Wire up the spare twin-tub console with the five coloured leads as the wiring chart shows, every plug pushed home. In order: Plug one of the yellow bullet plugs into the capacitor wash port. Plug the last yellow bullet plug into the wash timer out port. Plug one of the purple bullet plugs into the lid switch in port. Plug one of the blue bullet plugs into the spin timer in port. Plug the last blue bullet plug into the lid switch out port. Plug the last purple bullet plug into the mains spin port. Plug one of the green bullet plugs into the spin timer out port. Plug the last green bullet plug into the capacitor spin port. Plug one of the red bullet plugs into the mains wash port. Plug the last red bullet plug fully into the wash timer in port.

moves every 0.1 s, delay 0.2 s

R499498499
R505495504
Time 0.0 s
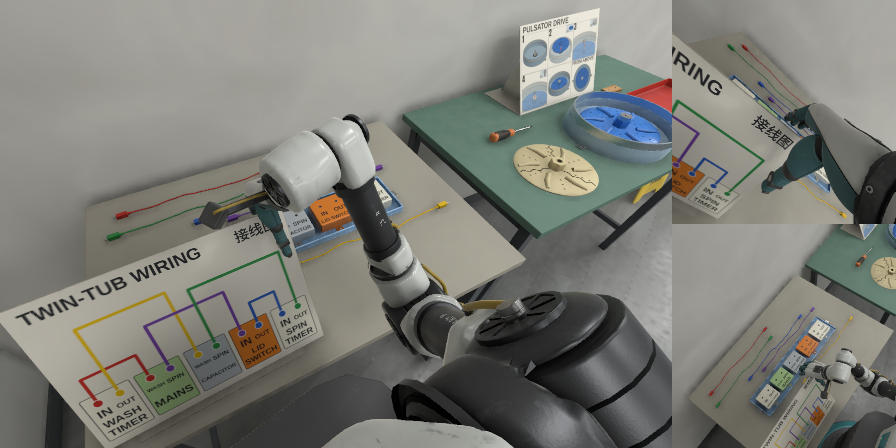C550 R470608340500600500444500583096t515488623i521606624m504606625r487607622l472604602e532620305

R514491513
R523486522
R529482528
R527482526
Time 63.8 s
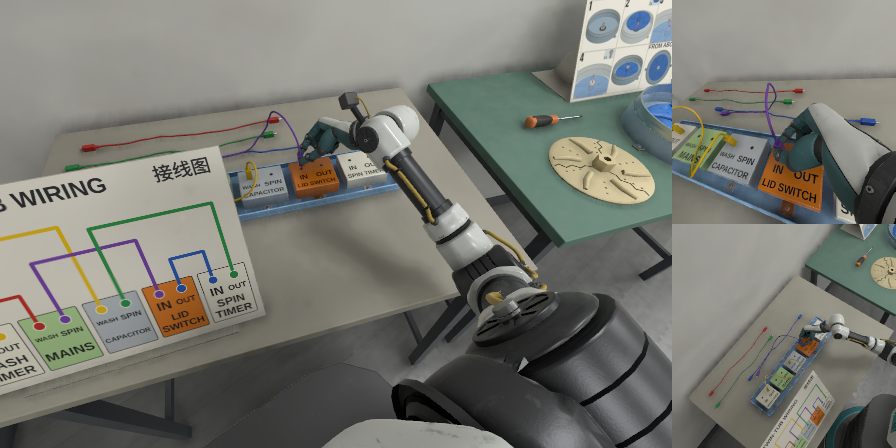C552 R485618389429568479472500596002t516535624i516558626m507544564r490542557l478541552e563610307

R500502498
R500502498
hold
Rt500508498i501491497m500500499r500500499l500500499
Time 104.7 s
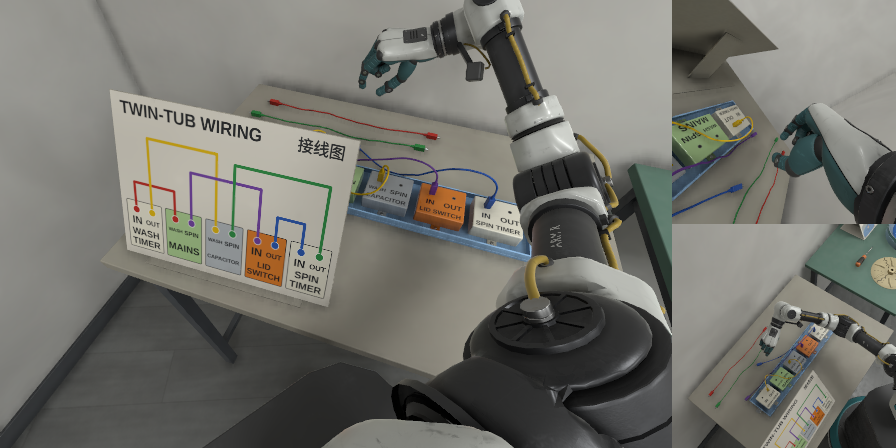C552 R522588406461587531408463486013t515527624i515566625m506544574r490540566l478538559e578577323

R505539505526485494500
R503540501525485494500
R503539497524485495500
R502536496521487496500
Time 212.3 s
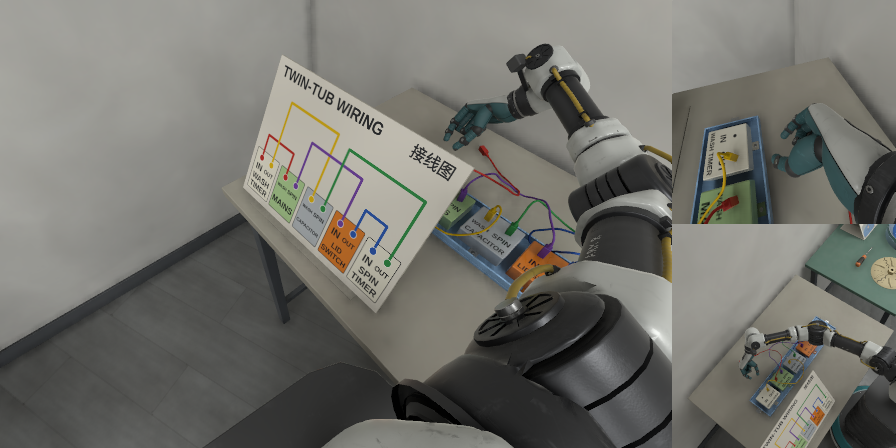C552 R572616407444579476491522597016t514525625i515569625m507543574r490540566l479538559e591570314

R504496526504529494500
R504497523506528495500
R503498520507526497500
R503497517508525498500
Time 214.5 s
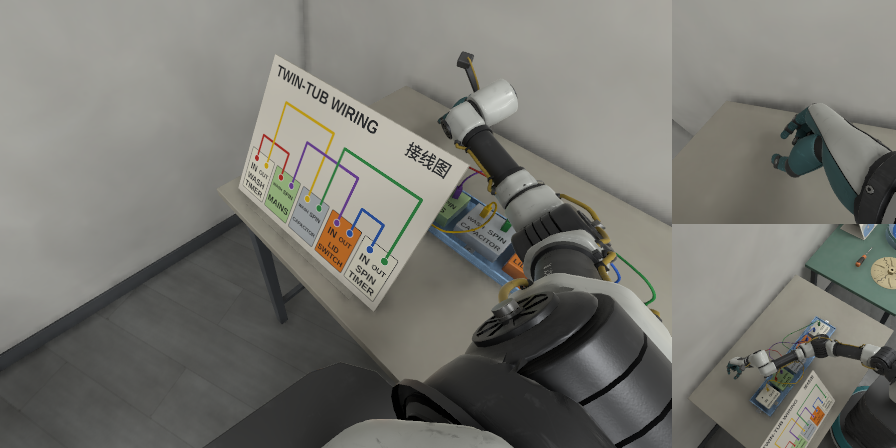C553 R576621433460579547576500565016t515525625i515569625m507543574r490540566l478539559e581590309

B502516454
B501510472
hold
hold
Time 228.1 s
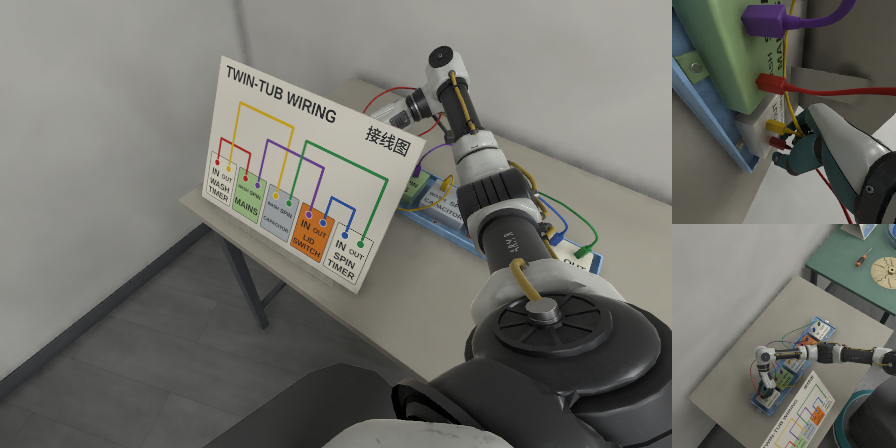C552 R518621408438559551443510418012t515528624i515566625m506543574r490541564l478539558e562587326

R504482493505500508500i500499500r500499501l500500501
R502479493506500511500r500499501
R501476495507501513500
R501473497508502515500
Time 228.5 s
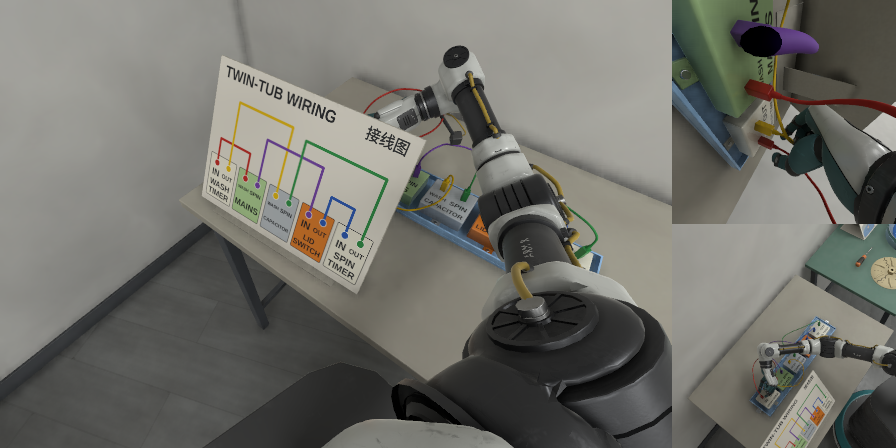C552 R519614406432549554442508419013t515528625i515566625m506543574r490540566l478539559e571586322

R499471501510503516500
R496469506511504517500
R492471514510508515500
R488476522509511511500
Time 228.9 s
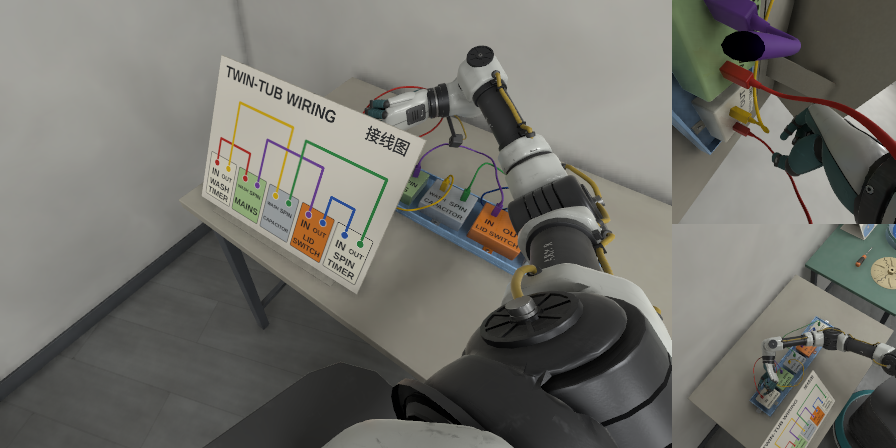C552 R519601408426525563437506423013t515528625i515566625m506543574r490540566l478539559e579583319

R485482527508513508500
R483485531507514505500
R484488532507515503500
R484488532507516502500
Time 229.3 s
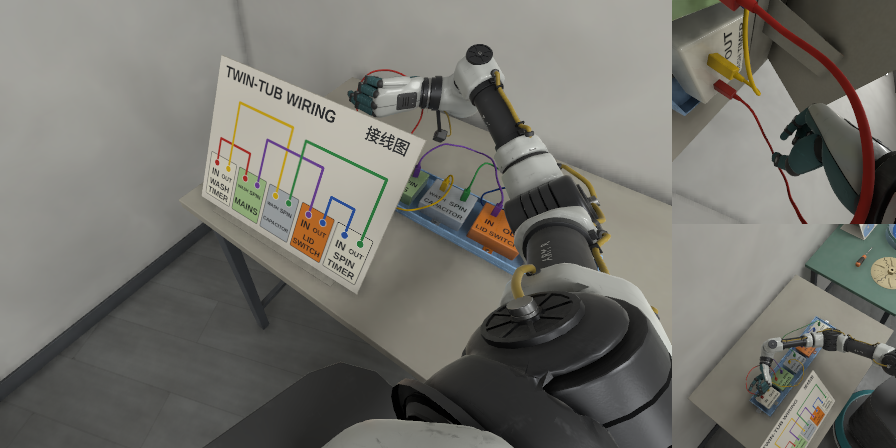C552 R514593420436508577423505436012t515528625i515566625m506543574r490540566l478539559e575585320

R486490529506516501500
R487489527506515501500
R489489524506513501500
R490486523506512501500t492492501
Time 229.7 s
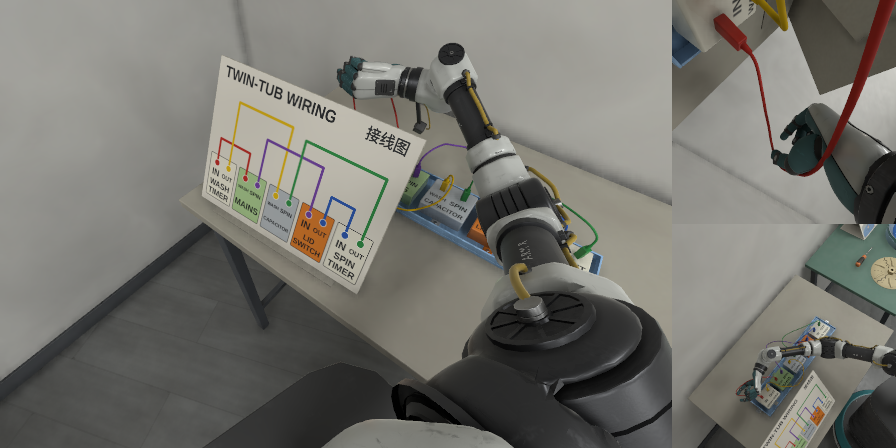C552 R509590433454500589411508455006t522534623i515566625m506543574r490540566l478539559e566589323

R491484522505510501500t486486503
R492482521505509500500t480482505
R492480520505507500500t476477506
R492478519506505500500t471475506
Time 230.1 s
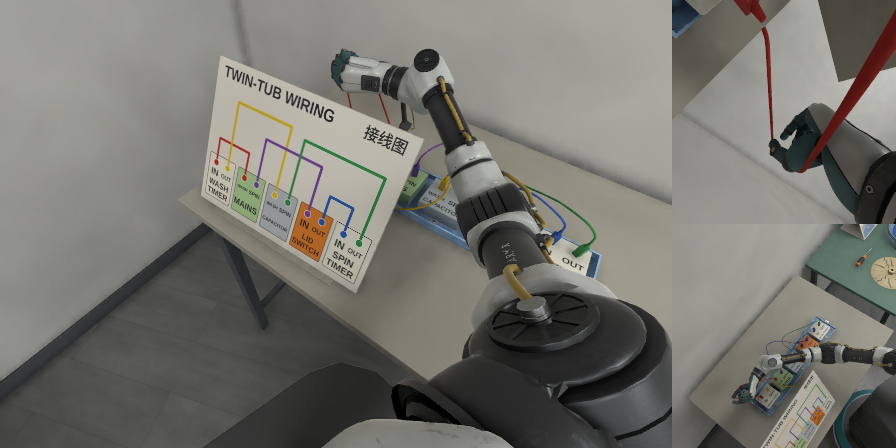C552 R507590440468496595405508469000t531542619i515566625m506543574r490540566l478539559e560592324

R497500501500500500500t467471505i500501500 B500500500
Rt463468504
Rt463469500
Rt470475497
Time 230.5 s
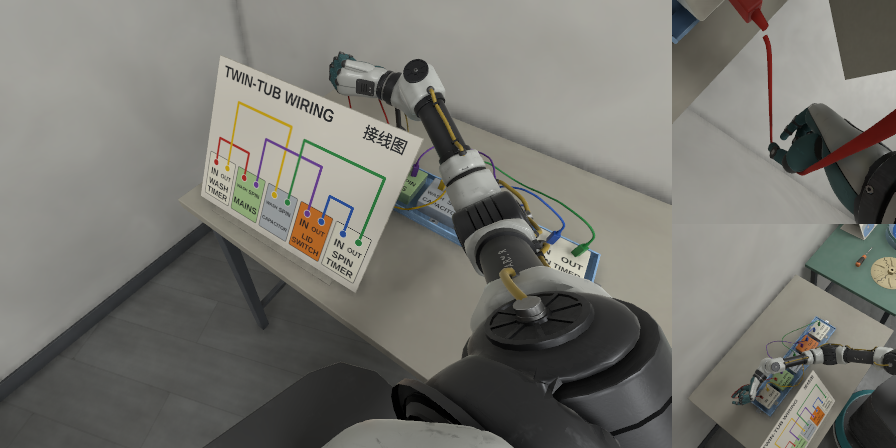C552 R507593439471497596404507472010t520531623i515567625m506543574r490540566l478539559e561595322

Rt471476497
Rt472478497
R499487507t472479497
Rt473480497
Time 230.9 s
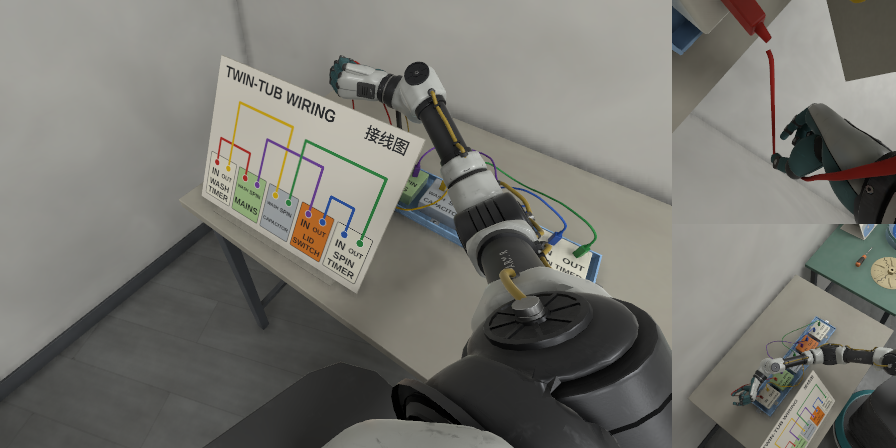C552 R507593439471498596404506472015t516525623i515567625m506543574r490540566l478539559e562595322

R499488507t473482497
R499488506t474484497
R499488506t476485497
R499487506
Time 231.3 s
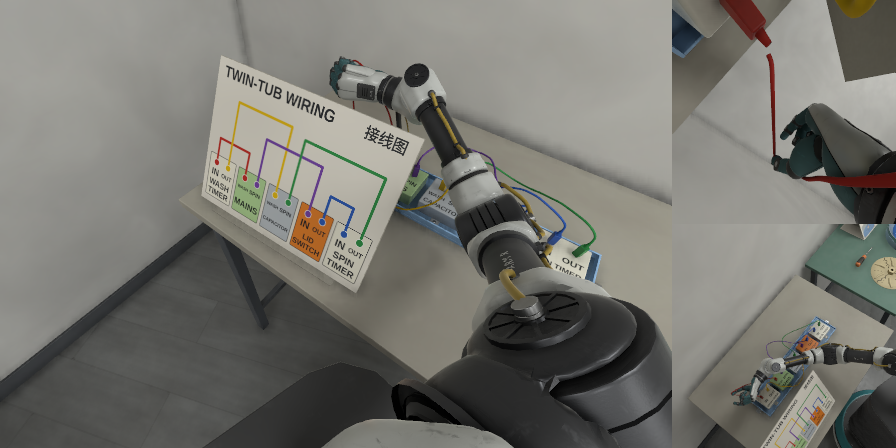C552 R507594438472498596404506472017t513524624i515567625m506543574r490540566l478539559e562595321

R499488505t479485497
Rt481486498
R499489505t482486498
Rt483487499
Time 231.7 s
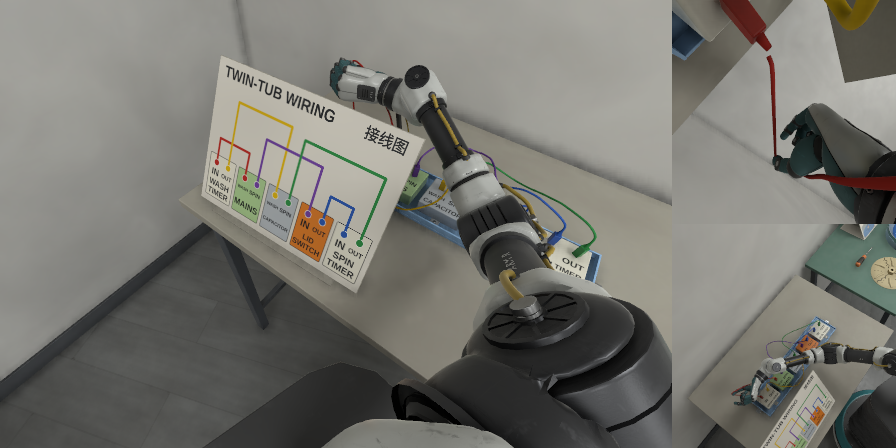C552 R507594437471497596404506472016t512524624i515567625m506543574r490540566l478539559e563595321

Rt484487499
Rt485487499
Rt486487499
Rt486488499
Rt486488500
Rt486488500
Rt486488500
Rt486488500
Rt487488501
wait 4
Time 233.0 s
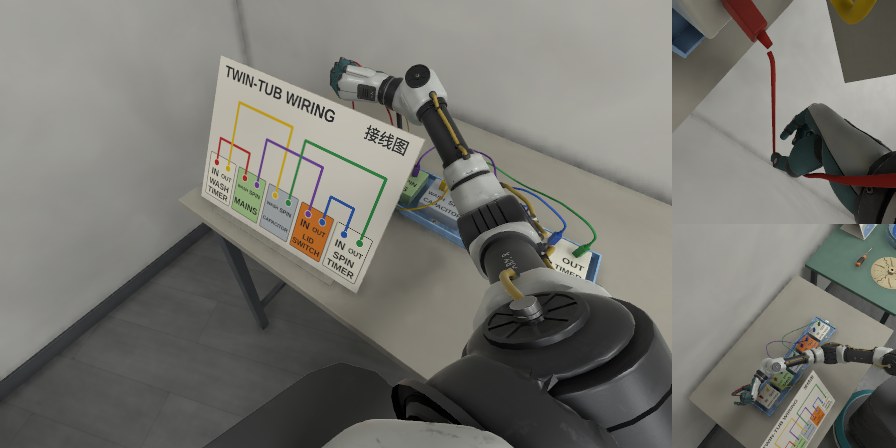C552 R507594438471497596404507472014t517527624i515567625m506543574r490540566l478539559e563595321

hold
hold
hold
hold
hold
Rt486487500
hold
hold
hold
hold
hold
hold
hold
Rt486488500
hold
hold
hold
hold
hold
hold
hold
hold
hold
hold
Rt485488500
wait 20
R499491503500498498500
R499493501498497497500
R500493500497496496500
R501494498497495496500
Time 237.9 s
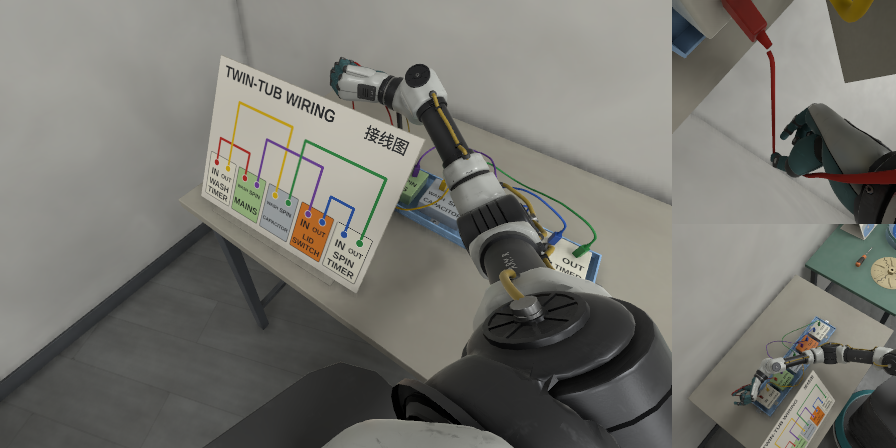C552 R507594437470499595405507470014t517526624i515567625m506543574r490540566l478539559e563595321

R502494496495494495500t487490500
R503494494494493494500
R504493491493492494500
R505491488492491494500t491493500
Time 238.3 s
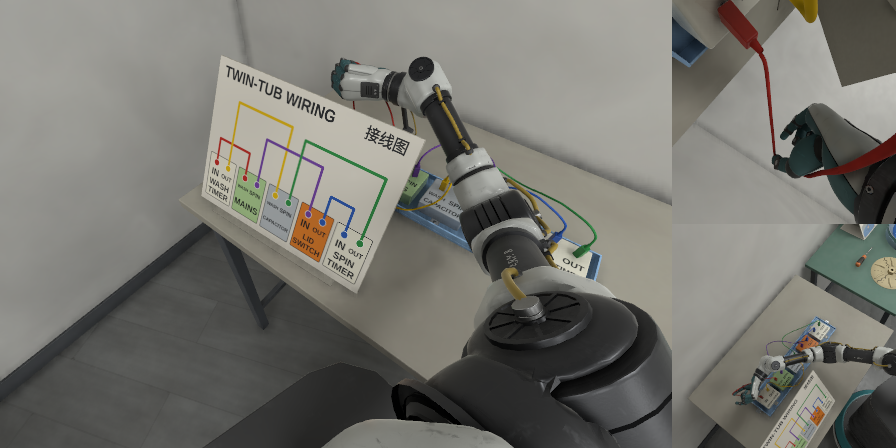C552 R507594435464508593407510464016t513524624i515567625m506543574r490540566l478539559e564592322

R507488485491490493500t493494500
R509487482490489492500t496496500
R511485480490489493500t499498500
R512484477490489493500t501500500
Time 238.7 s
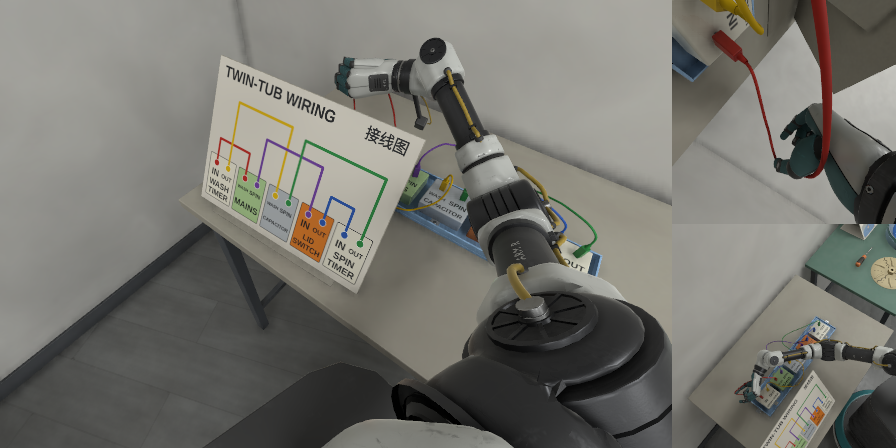C552 R509592430454522586414513451020t508521625i515567625m506543574r490540566l478539559e566587324

R514485475491489492500t503502500
R516485473491489491500t504503500
R517488472491489492500t504504500
R518492471491490492500t504504500
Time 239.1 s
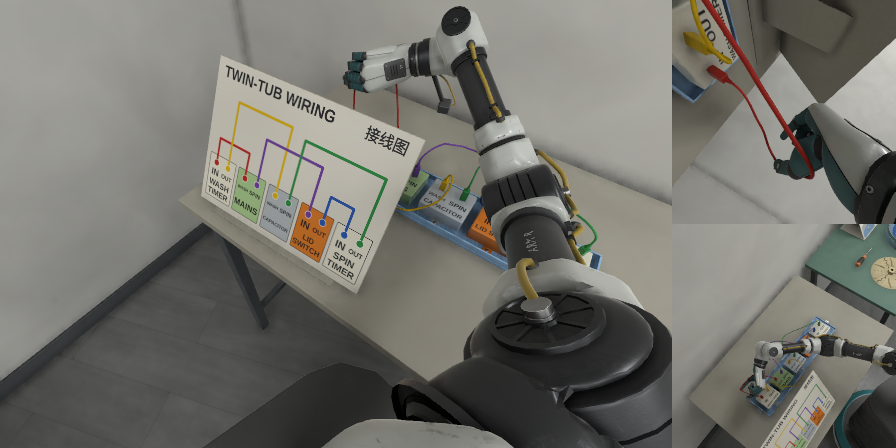C552 R514587421445537575423514437020t509521625i515567625m506543574r490540566l478539559e571581325

R520495471491491492500t503504500
R520498472492492493500t503503500
R519500475494493494500
R518502478495494494500
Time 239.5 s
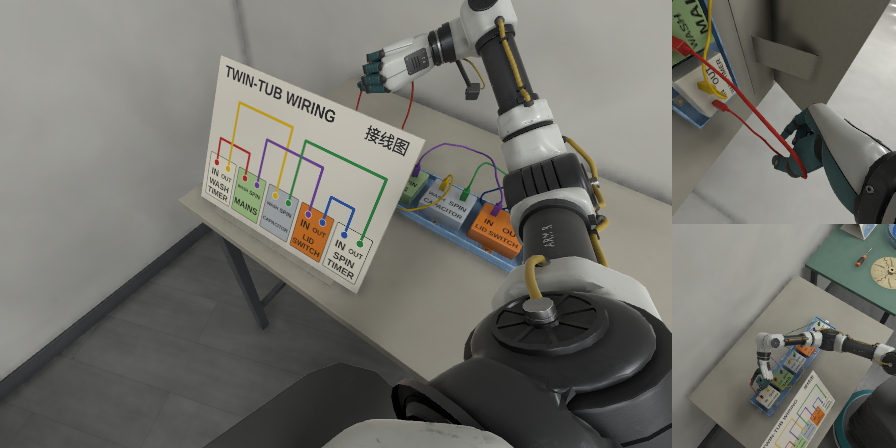C552 R522586410441552562434513426015t514525625i515567625m506543574r490540566l478539559e577576323

R516503481496495495500
R513504483496496496500
R511504486497497497500
R509502488498497498500
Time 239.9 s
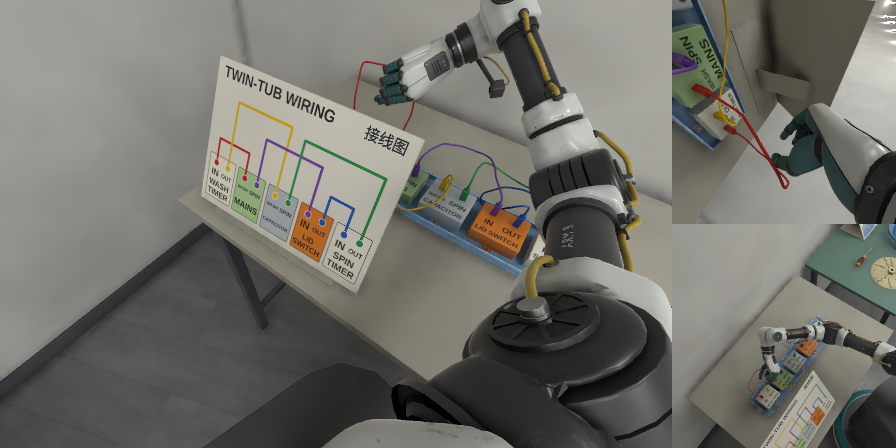C552 R529588401441560554441513420014t515526625i515567625m506543574r490540566l478539559e583572320

R508502490499498498500
R506501493499499498500
R503500495
hold
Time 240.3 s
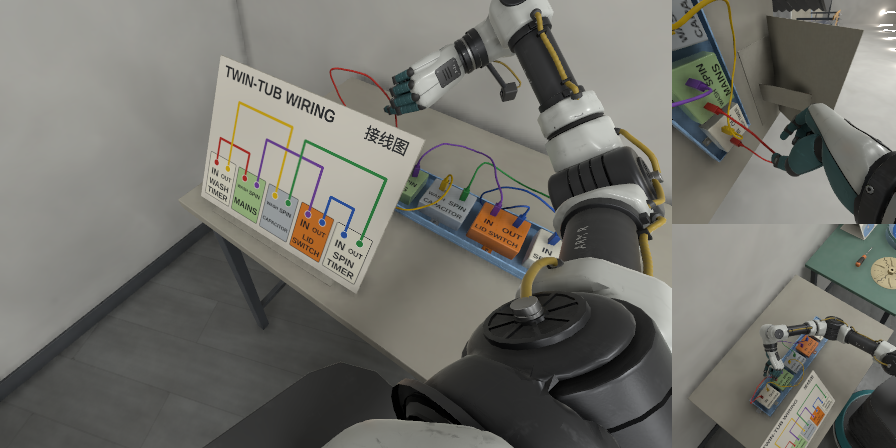C552 R533590397441563550444512418014t515526625i515567625m506543574r490540566l478539559e587570318

hold
hold
hold
hold
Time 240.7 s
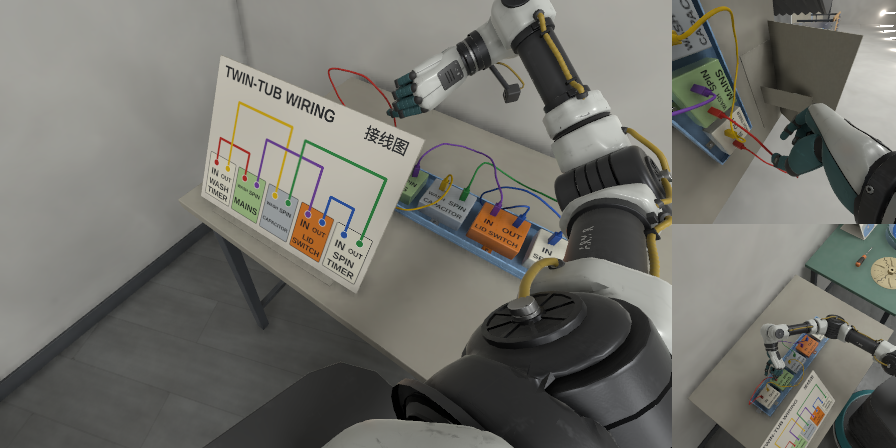C552 R533590396441564549444512418014t515526625i515567625m506543574r490540566l478539559e587570318

R499499499t500501500i500499500
R494505502499500501500
R489513506498500502500
R485520509498500503500
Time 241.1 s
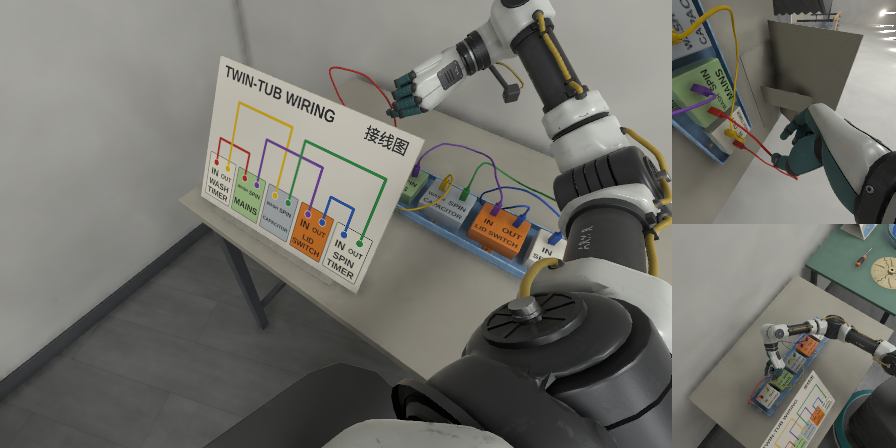C552 R532591397441564549444511418013t515527625i515566625m506543574r490540566l478539559e586571319

R483523511498500503500
R483525510498500503500
R484526509497500503500
R487524508498501503500
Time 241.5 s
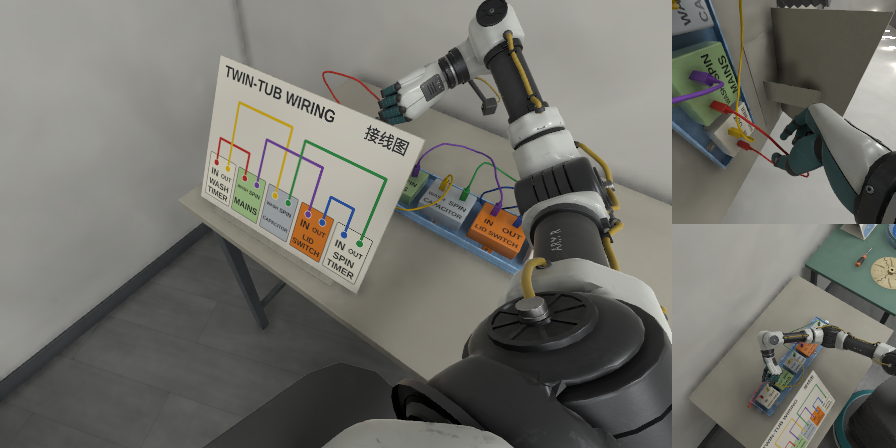C552 R526601402438563547444506417013t515527625i515566625m506543574r490540566l478539559e575580323

R490520506498501503500
R493515503
R495510501499500501500
R497504500
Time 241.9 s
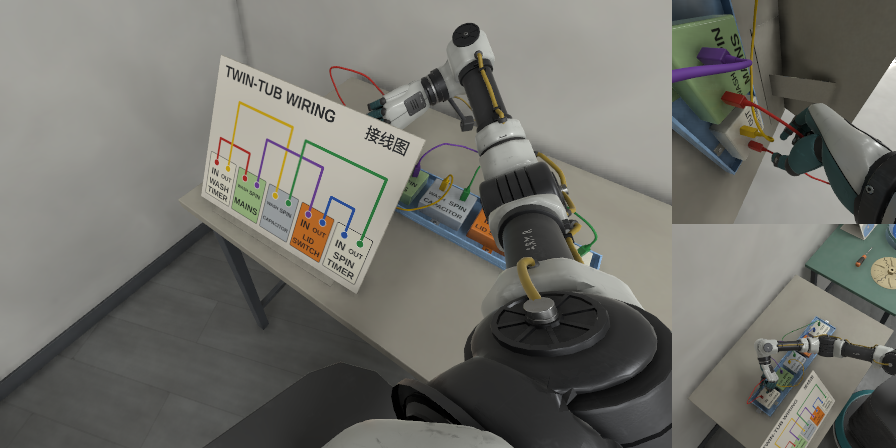C552 R521611405436562545443501418013t515527625i515566625m506543574r490540566l478539559e567583326

hold
hold
hold
hold
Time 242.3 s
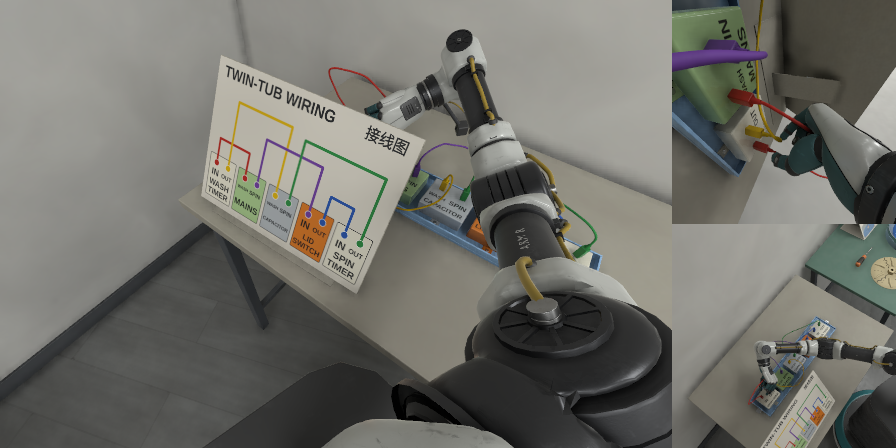C552 R521612405435562544443500418013t515527625i515566625m506543574r490540566l478539559e565584327

R497506500
R494513502
R491516503
R492513503
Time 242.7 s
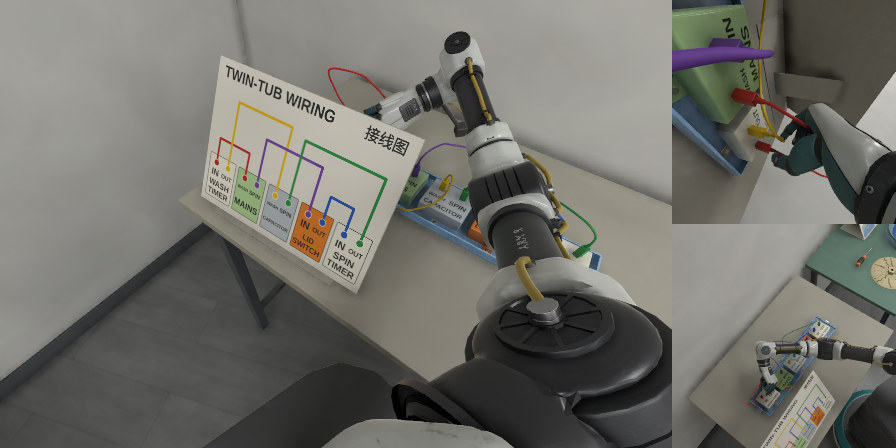C552 R519616406435562544443500418013t515527625i515566625m506543574r490540566l478539559e562584328

R493510502
R496505501
R498501499
hold
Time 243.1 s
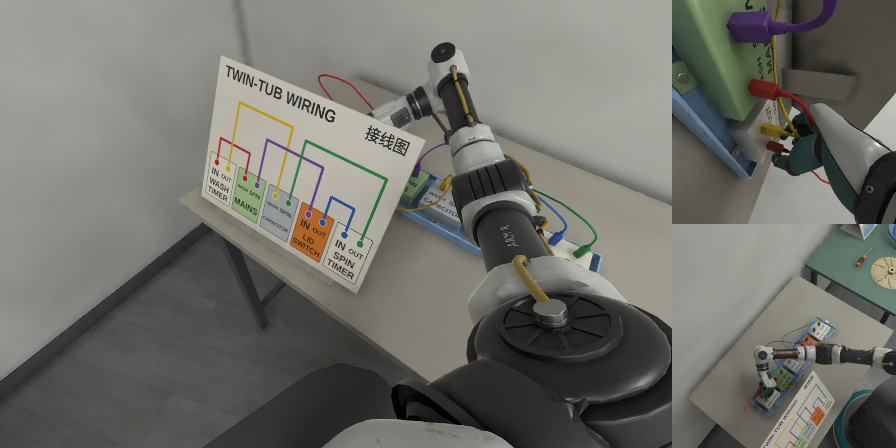C552 R517621408435562544443500418013t515527625i515566625m506543574r490540566l478539559e557584329

hold
hold
hold
Rt500503500i500498500
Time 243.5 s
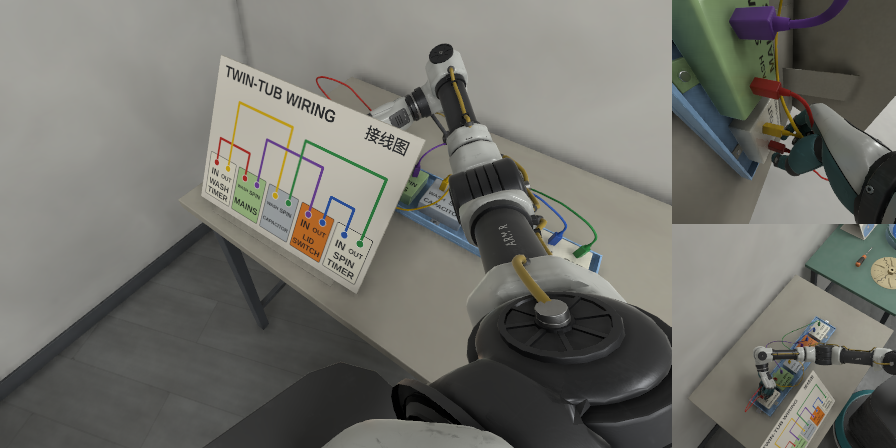C552 R517621408435562545443500418013t515527625i515566625m506543574r490540566l478539559e557584329

Rt500506499i500496500
Rt500506500i500495500
Rt500505500i501495500
Rt500499500i501495500
R499498498i501495500
Ri500495500
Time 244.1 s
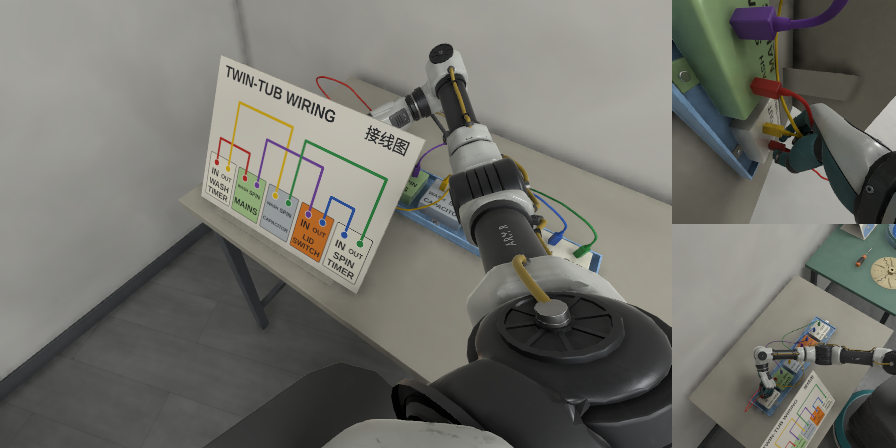C552 R517621408435562545443500418004t515533625i516560625m506543574r490540566l478539559e557584329

Rt500504499i500498499
Rt501510498i501493497m500500498r500501498l501500499
Rt501514497i502489496m500500497r500500497l501500497
Rt501513496i502488496m500500497r500500497
